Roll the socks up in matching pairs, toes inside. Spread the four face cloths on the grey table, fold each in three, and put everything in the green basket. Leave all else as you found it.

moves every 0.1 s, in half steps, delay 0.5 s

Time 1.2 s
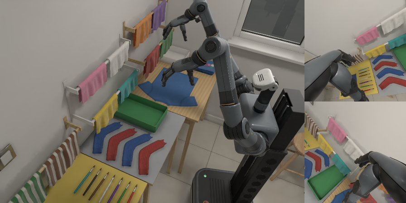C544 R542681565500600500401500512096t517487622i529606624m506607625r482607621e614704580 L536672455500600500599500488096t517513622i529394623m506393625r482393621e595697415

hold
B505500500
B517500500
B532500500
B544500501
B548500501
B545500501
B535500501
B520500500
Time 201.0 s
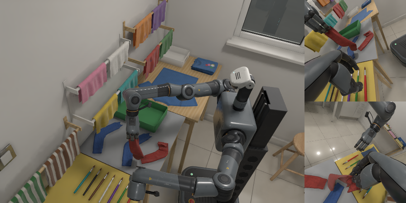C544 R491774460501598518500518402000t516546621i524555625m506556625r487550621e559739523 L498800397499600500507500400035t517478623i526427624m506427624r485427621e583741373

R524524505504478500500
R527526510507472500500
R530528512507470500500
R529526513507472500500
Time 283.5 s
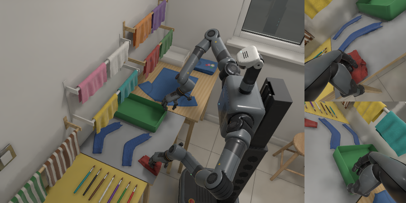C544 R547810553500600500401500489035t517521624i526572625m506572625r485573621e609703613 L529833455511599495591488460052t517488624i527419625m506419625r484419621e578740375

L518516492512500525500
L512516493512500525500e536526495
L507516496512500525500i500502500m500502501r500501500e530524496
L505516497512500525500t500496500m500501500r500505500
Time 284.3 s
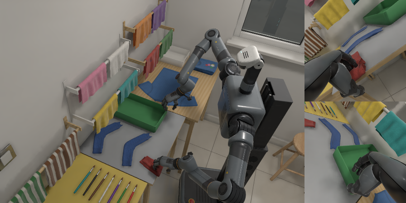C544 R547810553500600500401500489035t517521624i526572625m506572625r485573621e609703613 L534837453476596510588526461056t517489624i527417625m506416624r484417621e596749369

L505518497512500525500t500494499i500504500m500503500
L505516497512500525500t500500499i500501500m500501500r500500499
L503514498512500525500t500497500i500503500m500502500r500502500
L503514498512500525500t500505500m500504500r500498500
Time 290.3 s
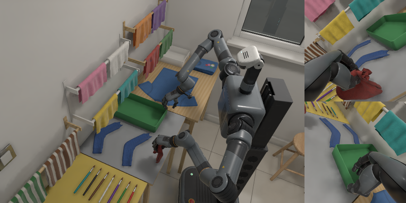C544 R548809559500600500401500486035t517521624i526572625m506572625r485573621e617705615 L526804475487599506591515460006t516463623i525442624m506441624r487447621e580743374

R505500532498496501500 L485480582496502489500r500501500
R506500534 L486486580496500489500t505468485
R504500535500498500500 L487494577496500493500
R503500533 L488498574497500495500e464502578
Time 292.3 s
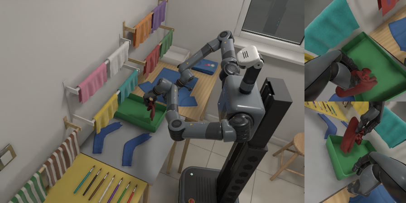C544 R550809574500600500402500481035t517521624i526572625m506572625r485573621e632707615 L514797549513599494590486460005t516464623i524442624m506441624r487448621e545747451

hold
hold
hold
hold
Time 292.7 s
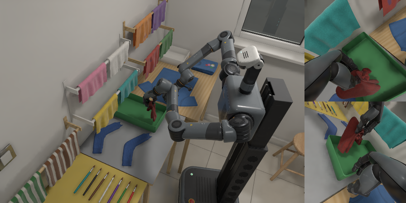C544 R549810574500600500402500481035t517521624i526572625m506572625r485573621e632707615 L514797549513599495591486460005t516464623i524442624m506441624r487448621e545747451

hold
hold
hold
hold
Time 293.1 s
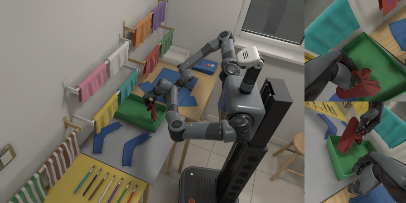C544 R549809574500600500402500481035t517521624i526572625m506572625r485573621e632707615 L514797549513599495591486460005t516464623i524442624m506441624r487448621e545747451

hold
hold
hold
hold
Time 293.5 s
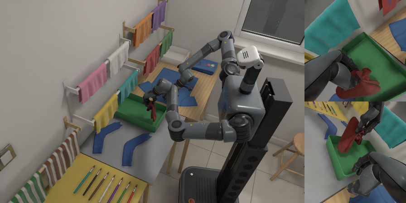C544 R549809574500600500402500481035t517521624i526572625m506572625r485573621e632707615 L514797549513599495591486460005t516464623i524442624m506441624r487448621e545747451

hold
hold
hold
hold
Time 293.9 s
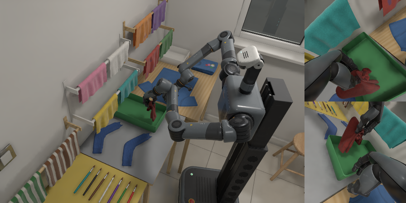C544 R549809574500600500402500481035t517521624i526572625m506572625r485573621e632707615 L514797549513599495591486460005t516464623i524442624m506441624r487448621e545747451

hold
hold
hold
hold
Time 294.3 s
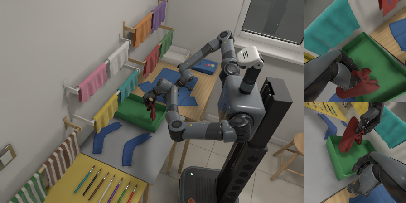C544 R549810574500600500402500481035t517521624i526572625m506572625r485573621e632707615 L514797549513599495591486460005t516464623i524442624m506441624r487448621e545747451

hold
hold
hold
hold
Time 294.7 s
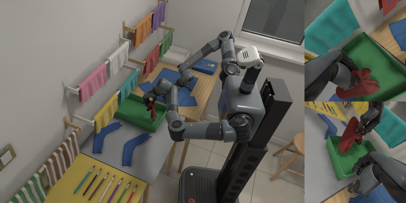C544 R549809574500600500402500481035t517521624i526572625m506572625r485573621e632707615 L514797549513599495591486460005t516464623i524442624m506441624r487448621e545747451

hold
hold
hold
hold
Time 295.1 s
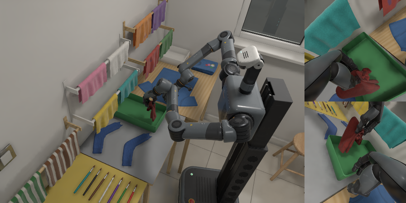C544 R549809574500600500402500481035t517521624i526572625m506572625r485573621e632707615 L514797549513599495591486460005t516464623i524442624m506441624r487448621e545747451

hold
hold
hold
hold
hold
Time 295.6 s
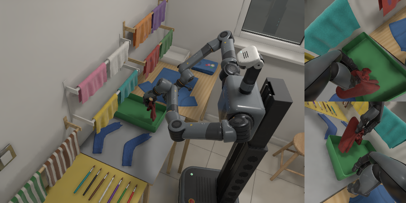C544 R549809574500600500402500481035t517521624i526572625m506572625r485573621e632707615 L514797549513599495591486460005t516464623i524442624m506441624r487448621e545747451

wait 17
L490512506503500510500
L478524510508500518500
L478530510510500522500
L484530509511500524500
L491528505511500524500
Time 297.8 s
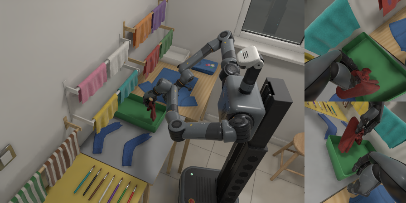C544 R549809574500600500402500481035t517521624i526572625m506572625r485573621e632707615 L514797549513599495591486460005t516464623i524442624m506441624r487448621e545747451

L495528503510500522500i498519492
L497528502510500522500r500501500
L501528502509500520500
L505526497505500509500
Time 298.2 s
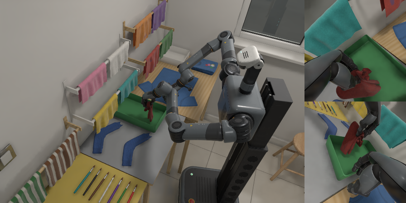C544 R549810574500600500402500481035t517521624i526572625m506572625r485573621e632707615 L509802551500600500591501460005t516464623i524442624m506441624r487448621e546751450

L510526494498500497500e502504499
L514524492495500491500
L521522492496500489500
L525522490496500489500
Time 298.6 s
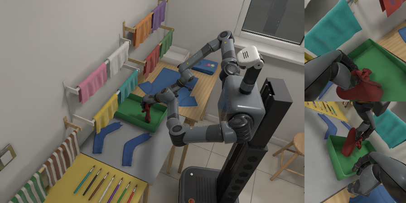C544 R549809574500600500402500481035t517521624i526572625m506572625r485573621e632707615 L507808552482598508590519460005t516463623i525442625m506441625r487447621e548756448

L522522490495500487500
L519522489491500480500
L517520490488500475500
L516518491486502471500
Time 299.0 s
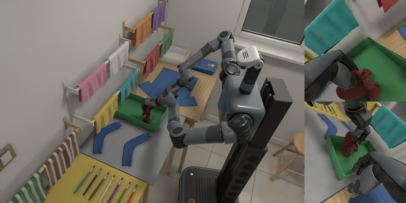C544 R549809574500600500402500481035t517521624i526572625m506572625r485573621e632707615 L510814551485599507590517460005t516463623i525442625m506441625r487448621e549758448

L516516491487502470500
L511518491487500470500t505467484
L505518493486500471500e501488525
L501516495487500473500e501486530
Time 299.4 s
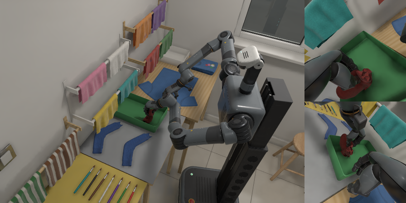C544 R549809574500600500402500481035t517521624i526572625m506572625r485573621e632707615 L515819549497600501592503460005t516463623i524442625m506441625r487448621e549759448

L498516497488500475500
L495518496488500475500
L494516497489500474500
L495516496489500474500
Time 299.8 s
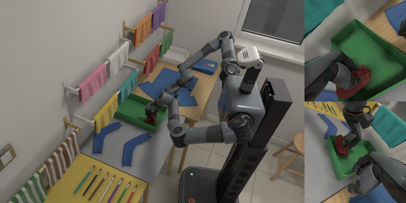C544 R549809574500600500402500481035t517521624i526572625m506572625r485573621e632707615 L519824546522597490589476461005t516464623i524442625m506441625r487448621e549757452

L495516496488500475500
L494518494488502475500e525480571
L494514494489502476500e535474581
L495506496492500486500e530484556
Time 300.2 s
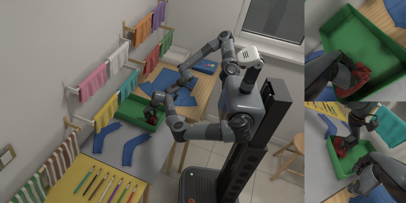C544 R549809574500600500402500481035t517521624i526572625m506572625r485573621e632706615 L519827545539591483583458463005t516464623i524443624m506441624r487448621e551756460

L499502498
hold
hold
hold
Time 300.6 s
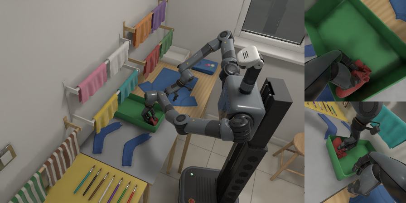C544 R549809574500600500402500481035t517521624i526572625m506572625r485573621e632706615 L519830544556579475572439467005t516464623i524443624m506441624r487448621e557752475

hold
hold
hold
hold
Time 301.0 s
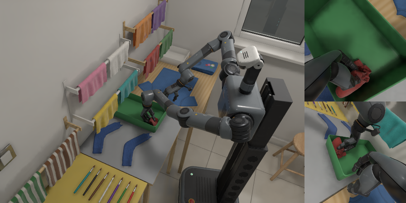C544 R549809574500600500402500481035t517521624i526572625m506572625r485573621e633707615 L518830543559576473570435469005t516464623i524443624m506441624r487448621e559752478

hold
hold
hold
hold
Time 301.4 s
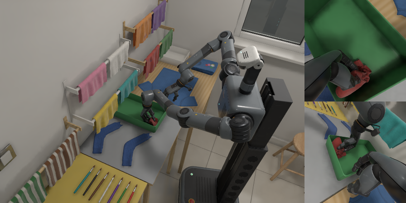C544 R549810574500600500402500481035t517521624i526572625m506572625r485573621e633707615 L518830544559576473570435469005t516464623i524443624m506441624r487448621e559752478

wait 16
Le507506500
Le513514502
L500500500502500499500
Le511512503
L495502496
L491506492
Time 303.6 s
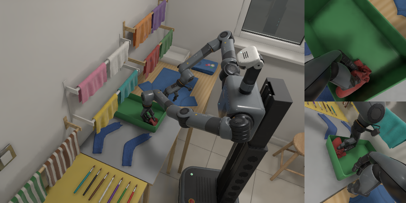C544 R549809574500600500402500481035t517521624i526572625m506572625r485573621e632707615 L518830544559576473570435469005t516464623i524443624m506441624r487448621e559752478

L490506494500502500500e502478520
L490506494e494464513
L485500495500498504500t505472488i499516494m500510497r500499500e482470497
L485498497501498506500t503486495i499507497m500505498r500497500e485486486
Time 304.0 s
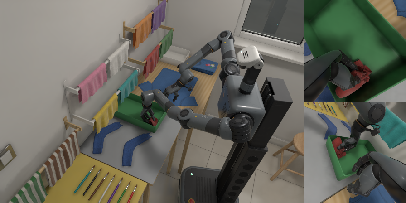C544 R549809574500600500402500481035t517521624i526572625m506572625r485573621e632706615 L518830544559576474570435468005t516464623i524443624m506441624r487448621e561755479

L489498502504500507500t501498500i500501500m500501500r499494500
L493498504505500509500t501500500i500499500
L495498503505500509500t501501500i500498500m500499500r500495500
L495498503505500509500t501499499r500498500
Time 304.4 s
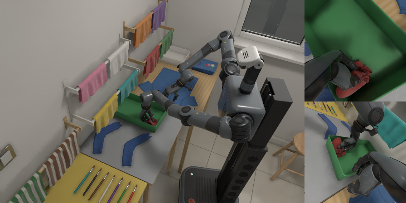C544 R550810574500600500402500481035t517521624i526572625m506572625r485573621e632706615 L515832542558577474571437468005t516464623i524443624m506442624r487448621e560749481

L492498502506498515500t501502499i500496500m500496499r500495500
L492498502510498522500t501499499i500498500m500498499r500498500
L494498501513500527500t501504499i501494499m500494499r499494500
L497498502513500527500t501502499i500498500m500498500r500498500
